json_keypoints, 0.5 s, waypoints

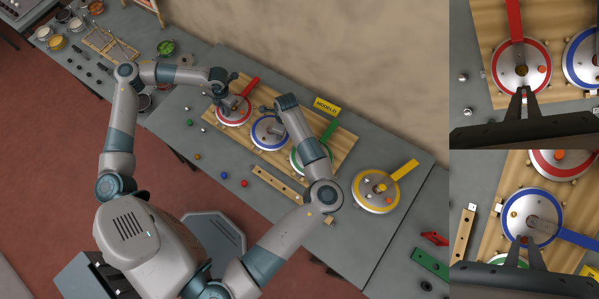R 685 2 909, 0 0 -100, 95 30 0, 19. L 613 266 914, 0 -1 -100, 10 -100 1, 12. Base. Camera 254 -238 1961, 19 34 -92, 68 -72 -12
{"right": {"points": [685.5, 2.2, 1029.3, 666.9, -4.2, 909.4, 704.0, 7.5, 909.3]}, "left": {"points": [613.5, 267.3, 1033.6, 615.0, 250.5, 913.7, 611.9, 282.3, 913.5]}, "base": [0.0, 0.0, 0.000]}

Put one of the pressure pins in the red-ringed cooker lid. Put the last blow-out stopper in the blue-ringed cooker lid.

{"right": {"points": [685.7, 2.4, 1030.6, 659.9, -6.2, 910.6, 711.3, 10.0, 910.5]}, "left": {"points": [613.4, 267.4, 1037.0, 615.4, 245.2, 917.2, 611.4, 288.0, 916.9]}, "base": [-0.2, 0.0, 0.000]}
